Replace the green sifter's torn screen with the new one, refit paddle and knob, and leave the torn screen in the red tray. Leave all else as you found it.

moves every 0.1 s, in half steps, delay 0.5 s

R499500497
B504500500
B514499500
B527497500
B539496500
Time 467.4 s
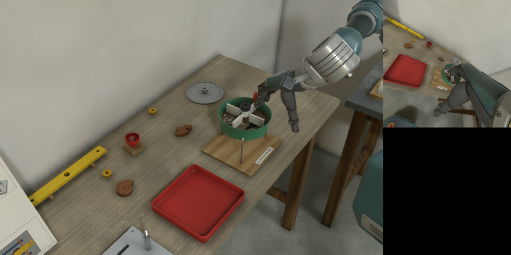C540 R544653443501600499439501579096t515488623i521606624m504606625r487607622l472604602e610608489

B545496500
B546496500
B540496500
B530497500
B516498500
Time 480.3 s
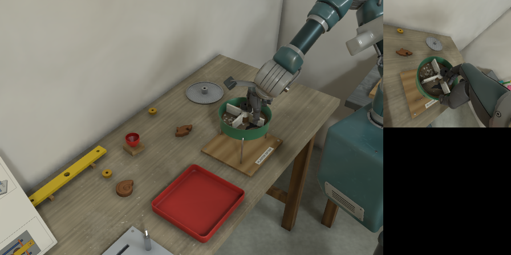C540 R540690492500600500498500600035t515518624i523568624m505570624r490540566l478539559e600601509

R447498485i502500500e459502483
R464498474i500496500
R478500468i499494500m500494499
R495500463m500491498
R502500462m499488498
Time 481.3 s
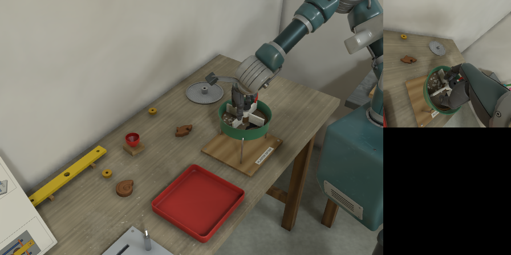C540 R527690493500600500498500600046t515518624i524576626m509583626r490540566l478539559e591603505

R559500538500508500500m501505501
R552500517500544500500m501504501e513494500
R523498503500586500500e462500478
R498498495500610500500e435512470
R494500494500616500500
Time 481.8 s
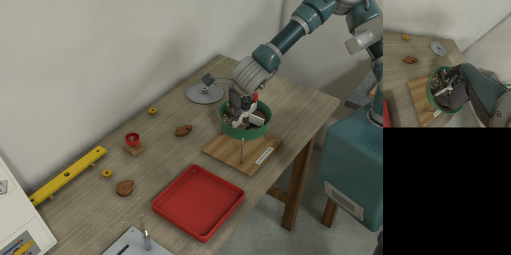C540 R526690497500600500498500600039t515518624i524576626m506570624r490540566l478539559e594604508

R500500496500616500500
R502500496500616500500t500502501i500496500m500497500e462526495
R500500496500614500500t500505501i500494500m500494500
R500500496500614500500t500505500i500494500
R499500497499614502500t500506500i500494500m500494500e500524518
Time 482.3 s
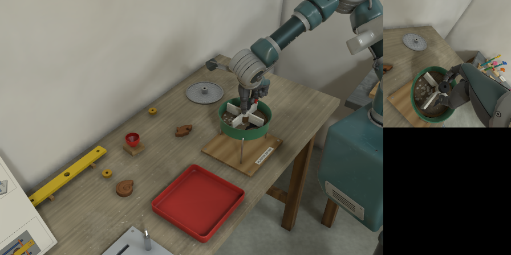C540 R534690501500600500553500585042t515518624i524576626m507575626r490540566l478539559e588606505

R498500499499606502500t500506500i500494500m500494500e516530534
R499498497499570502500t500505500i500494500m500494500
Rt500501500i500499500m500494500
R502500496500504500500m500494499
Rt502504499i499497499m500499499
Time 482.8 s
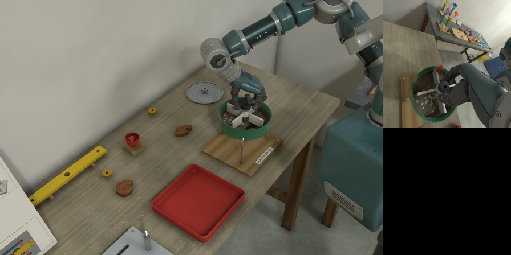C540 R534690500500600501600500500032t515523625i524570626m507570626r490540566l478539559e582612507

Rt502513497i499492498m499497498r500500499l501501499
Rt502521494i499490497m499494497r500500497l501500497
Rt503522494i499489497m499492497l501500497
Rr500500497l501500497
Rt503522494i498489497r500500497l501500497
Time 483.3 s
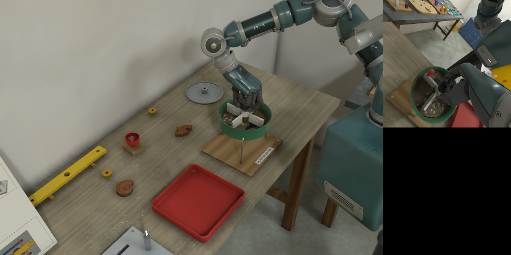C540 R534690500500600500592500460025t514524625i524566626m507562626r490540566l478539559e585614510

Rt503523493i498488497m500492497
Rt503524492i498488496r500500497l500500498
Rl500500498
Rr500501497l500501498
R503500499500476500500
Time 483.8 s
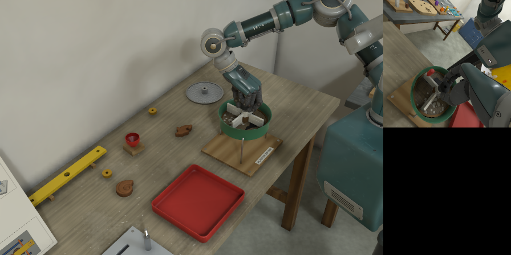C540 R533690500500600500592500461021t513527625i524565626m506561625r490540562l479539555e585614510

R503500499500432500500
R503500499503394499500t504523493r500501499l500501499
R503498499503380499500
R501498498503378499500
R500498500501380498500r499501499l500501499e522476496
R500498500501380498500
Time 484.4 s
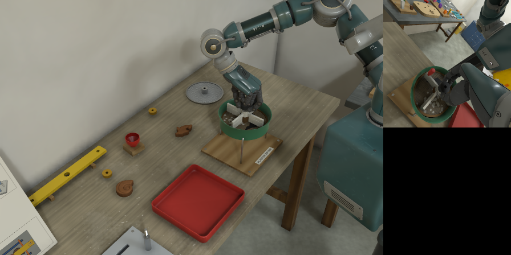C540 R534690501500600500598500479021t513527624i524564625m506561625r490541558l479540552e584614509

R498498499501380498500
R498498499500380500500e562482524
R498498499502380501500
R496498498502380501500
R496498498502380501500e600516546
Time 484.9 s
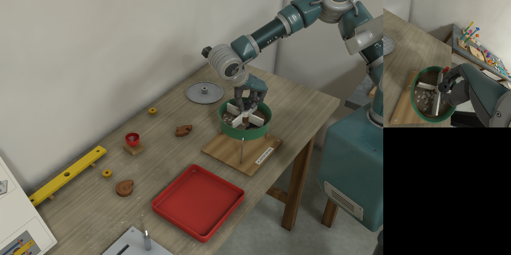C540 R534690501500600500567500574021t514527624i524565625m506562625r490542556l478542551e587609508

R495498497500380500500t503522493i498486496m500491496r500501499
R496498495501380498500e614536545
R497500496501386498500
R498500495502396501500e591536526
R498500495500404500500
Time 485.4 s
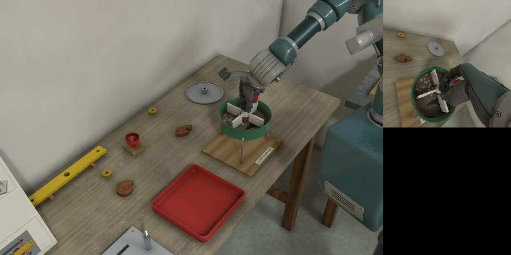C540 R534690502500600500470500596021t513528624i524565626m506562625r490542556l478542551e607608517

R498500495500412500500e552530514
R498500495498418499500
R498500495498424499500t507522494e523562526
R498494495498448499500e511566526
R501488494498476499500
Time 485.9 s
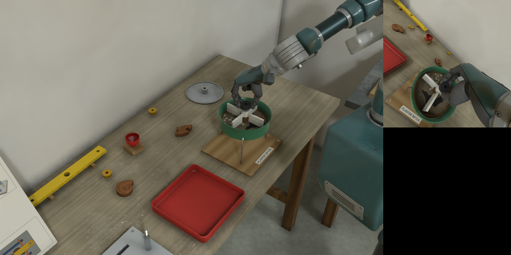C540 R534689502500600501405500531020t511528624i525565626m506563625r490543556l478542550e630616525

R501488494
hold
hold
hold
R501500498
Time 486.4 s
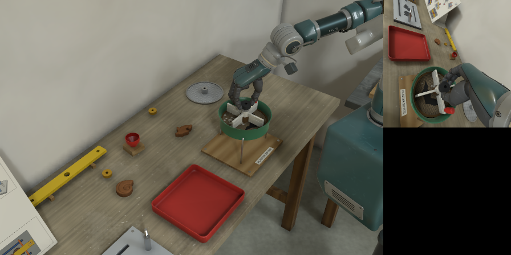C540 R533688502499600501402500479021t513528625i525565626m506562625r490543556l478542550e635627530

hold
R500484496
R501466498
R512450511500506500500
R529446527500512500500
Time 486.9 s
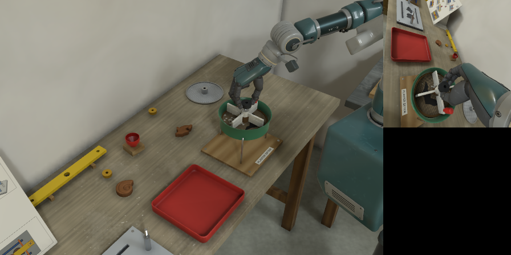C540 R533688501500600501402500479021t514527625i525565626m506562625r490543556l478542550e635627529

R551460550500518500500e566518495
R569484566498520499500e582546499
R576516574498524499500t504523492i497486495m500493497e586558496
R571540572500526500500e578552490
R560564562500526500500e571546486
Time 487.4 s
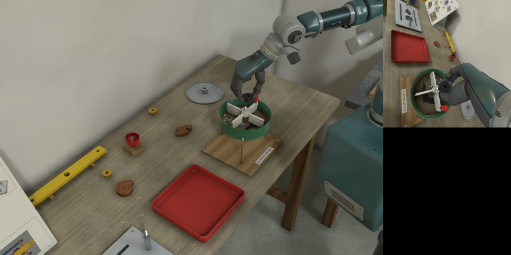C540 R536679504500600501401500483021t514527625i525565626m506562625r490543556l478542550e639625528

R553580553500526500500e558544485
R543594543501528498500e547540489
R535600537503528499500e534538491
R525606525503526499500
R517610518500524500500
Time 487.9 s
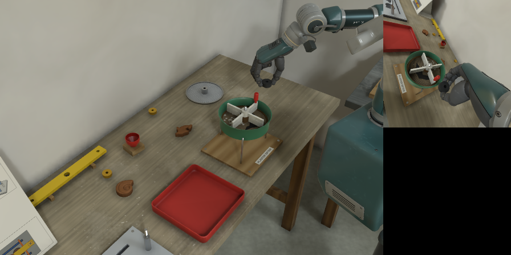C540 R553684522500600500400500504021t514528624i524565626m507562625r490543556l478542550e659637527

R510606510500522500500
R508600506500520500500
R504580500502514501500t503522493
R501556498502508501500
R499528497
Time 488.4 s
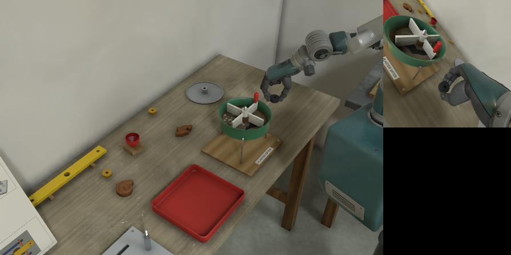C540 R561709531500600500404500526021t514528624i524565626m507562625r490543556l478542550e666647525

hold
hold
hold
hold
hold
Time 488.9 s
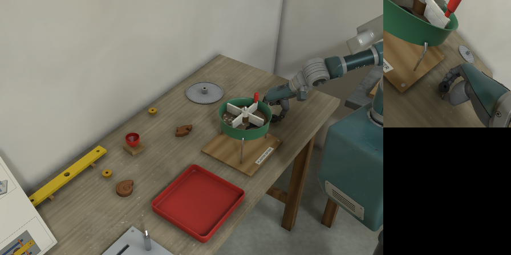C540 R562727531500600500407500536021t514528624i524565626m507562625r490543556l478542550e664654527

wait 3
R499500497
R499504497
R499510497t502522493i498485495
R499512497e495500502
R499512497e492496502
R499512497e495502502
R499498497
R501498498
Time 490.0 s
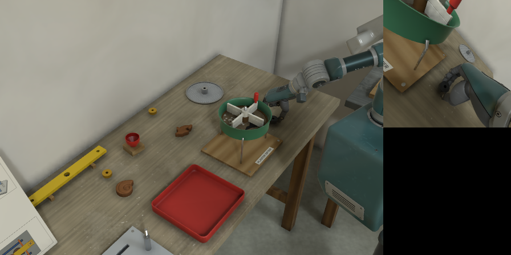C540 R562728532500600500407500536021t514528624i524565626m507562625r490543556l478542550e664654527

hold
hold
hold
hold
Rt504519494i497488496m500494498
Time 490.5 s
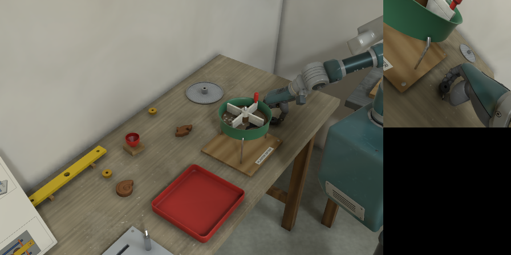C540 R562729532500600500407500537020t513527624i524564625m507562625r490543556l478542550e663654527

R500498496t502508498i499495499m500497499
Rt500499500i501500500m500501500
R499498497i501501500
Rt500499500i500502500m500502500
Rt500498500i499502500m500502500
Rt500496500i499504500m500505500r500500501
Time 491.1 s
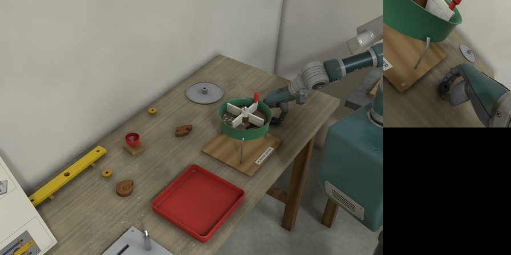C540 R562729532500600500407500536021t513527624i524565625m507562625r490543556l478542550e663654527

Rt501494500i499506500m500508500r500499502l500499501
Rt502496500r500498506l501498505
Rt502499500r500499504l500498504
R499496497t501500500m500502500r500497504l501499506
R499482497t501498500i500503500m500504500r500498504
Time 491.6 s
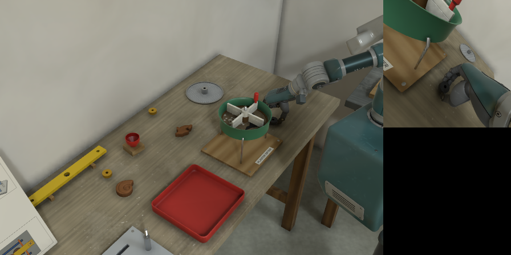C540 R562729532500600500407500536028t513524624i524568626m507566625r490543556l478542550e663653527

R499462497l501500504
R498434495501496498500l500500502
R496412491501490498500r500501501
R488394484500484500500r500501501
R480390478500482500500r500501501e497458496
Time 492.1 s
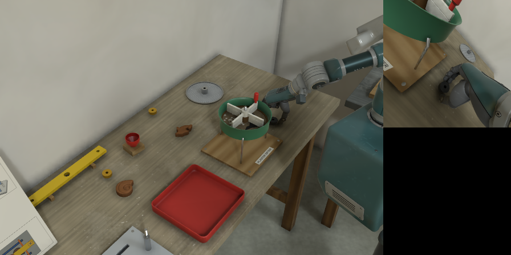C540 R562728532500600500407500536039t515520624i524574626m507574625r490539563l479539557e664653527

R471392469500480500500
R466396462501480498500r500500501
R459402453498480499500
R453406448498478499500
R443416440500478500500e444454511
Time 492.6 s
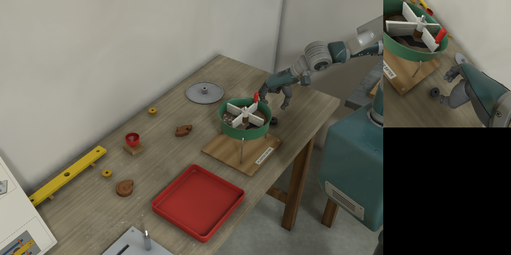C540 R560706529500600500404500528043t515518624i524576626m507576625r490540565l478539559e665646525

R437428435500478500500e434452510
R432446428500480500500e426454508
R431466425500482500500e421464508
R440500434500486500500e430480508
R454532450500488500500
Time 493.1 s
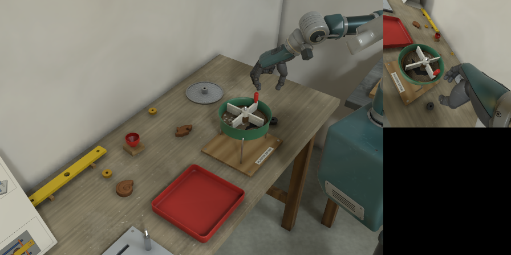C540 R550682518500600500400500510043t515518624i524576626m507576625r490540566l478539559e655635527

R474546472500492500500
R490542488500494500500
R498526495
hold
hold
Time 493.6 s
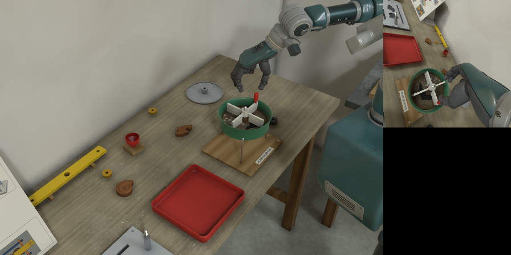C540 R534678502501600500400501495043t515518624i524576626m507576625r490540566l478539559e637627529

hold
hold
R497514496500502500500
R496530495500504500500
R496546495
R499550497t500503500i500496500m499497500
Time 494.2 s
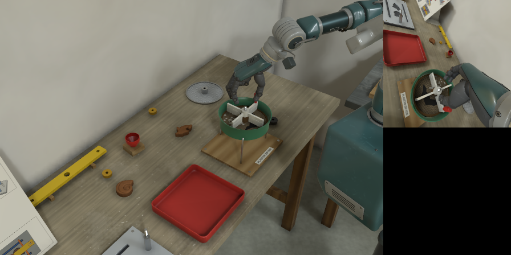C540 R533683501501600500400501492043t515518624i524576626m507576625r490540566l478539559e635629530

R501546498t500505500i500494500m499495500e500514504
R501534498i500494500m500495500
R499518497t500504500i500494500m500495500
Rt500504500i500494500m500495500
Rt500504500i500494500m500495500
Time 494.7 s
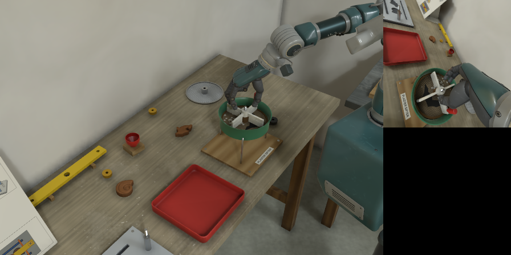C540 R532691501501600500400501494041t515519624i524575626m507576625r490540566l478539559e633632531

Rt500504500i500494500m500495500
Rt500499500i500494500m500495500
Rt500503499i500497499m500499499
Rt501511497i499496498m500497498r500501498l501500499
Rt501518495i499493497m500495497r500500497l501500497
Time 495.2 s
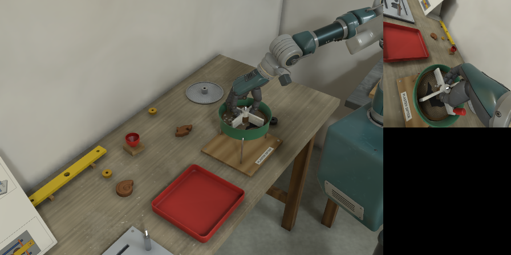C540 R533696501501600500400501494026t515525624i524565626m506567625r490540566l478539559e633633532

Rt502518495i498492497m500493497r500500497
Rr500500497l501500497
R499500497t502516496m499493498r500500497
Ri499491498r500500497l500500498
Rr500500497l500500498
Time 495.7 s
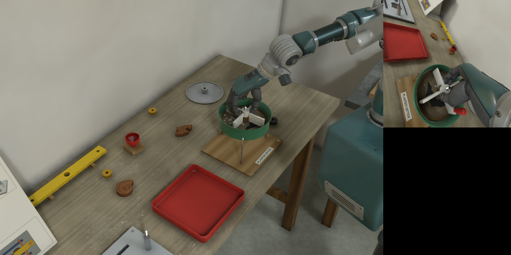C540 R533696501501600500400501494022t515527624i524563625m507565625r490540564l479539558e633633532

R499500497
Rr500501497l500501498
hold
hold
R500482496r500501499l500501499
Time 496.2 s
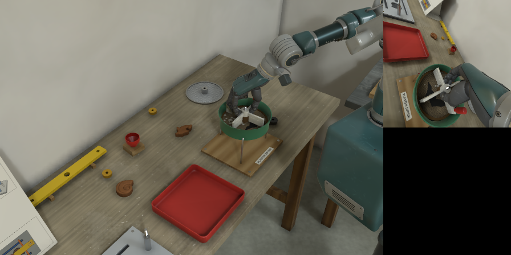C540 R533696501501600500400501494021t515528624i523563626m506565625r490540560l479540554e633633532

R500462496
R497436496
R500426500r499501499l500501499
R505428516500506500500
R514444537500510500500
R523468567500516500500e546500495
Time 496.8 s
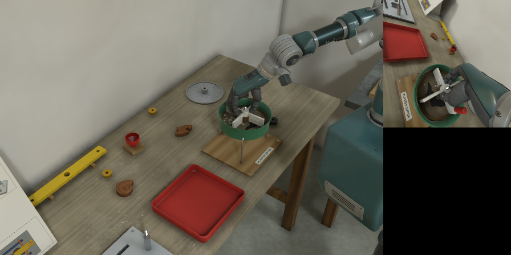C540 R533694501501600500400501494021t515528624i523563626m506565625r490541557l478541552e633632531

R531490591500520500500e552510496
R535508605500526500500
R537520606500528500500
R536534603502528501500
R534542598502528501500
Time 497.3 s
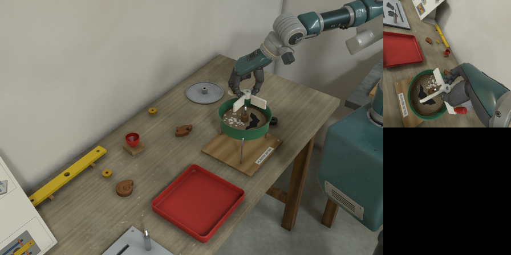C540 R534679506501600500400501499021t515528624i523563626m506565625r490542556l478542551e639628530

R532552592503530499500
R532560589501530498500e518524500
R526572582500528500500e512526502
R525582572502528501500e507530504
R521594559503528499500e499532506
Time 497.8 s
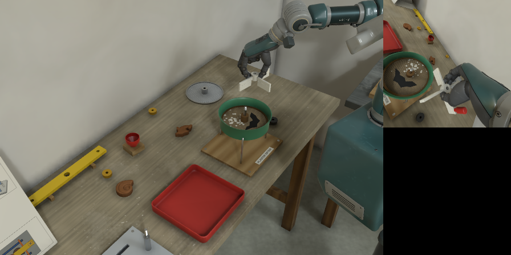C540 R543683532500600500402500521021t515528624i523563626m506565625r490542556l478542551e650635529

R517600545503526499500e494536508
R511602531502522501500e486534509
R507596517502518501500
R502574505500512500500
R500550500t501512497i500493498m499495498r500501500
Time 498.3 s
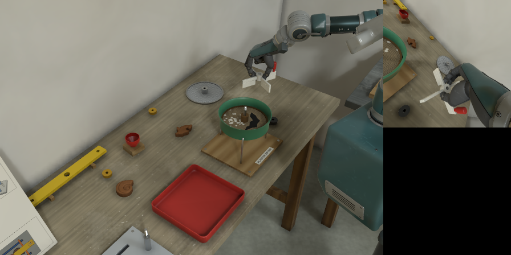C540 R550701554500600500411500545021t515528624i523563626m506565625r490542556l478542551e652642530

R499524497t500504499i500498499m500498499
Rt500499500i500501500m500501500r500499500
Rt500499500i500502500r500499500
R499496497t500499500i500502500m500502500
Rt500498500i500502500m500503500
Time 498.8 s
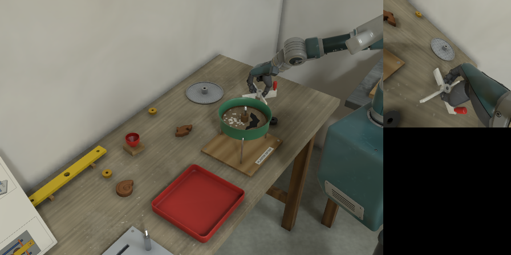C540 R552724560501600500419501558021t515528624i523563626m506565625r490542556l478542551e649649532

Rt500495500i500507500m500506500r500500501l500499501
Rt500494500i500509500m500506500r500498503
Rt500497500i500507499r500499506l500499504
Rr500499504l501497505
R499490497i501500500r500500503l501498506
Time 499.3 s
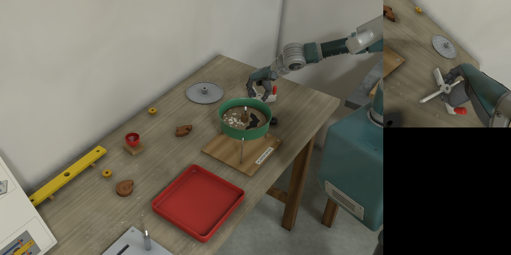C540 R552725560501600500419501558026t515525624i523565626m507567625r490542556l478542551e649649532

R500474496r500500502
R500452496t500502500i500501500r500500504l501500503
R500430496t501507499i499498499m500497499r500500503l501500501
R495418484t500502500i500498500m500499500l500500501
R488416462500498500500t501507499i500495500m500496500r500500499l500500499
